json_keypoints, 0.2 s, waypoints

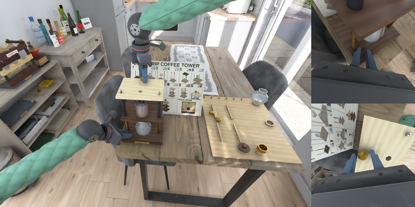R 740 -8 291, 0 -1 -100, -97 -25 0, 42. L 623 86 43, 41 -59 -70, -82 -58 0, 16. Base. Camera 145 -6 652, 75 -7 -66, -9 -100 0
{"right": {"points": [739.9, -6.8, 410.8, 770.0, 0.0, 290.8, 710.0, -15.7, 290.9]}, "left": {"points": [573.3, 155.9, 127.2, 608.1, 75.3, 43.5, 637.5, 95.9, 43.5]}, "base": [0.0, 0.0, 0.000]}

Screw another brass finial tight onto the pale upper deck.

{"right": {"points": [739.8, -11.9, 430.9, 772.8, -4.3, 310.9, 707.0, -21.6, 311.0]}, "left": {"points": [573.9, 154.7, 121.8, 608.0, 74.7, 37.1, 637.4, 95.4, 37.1]}}
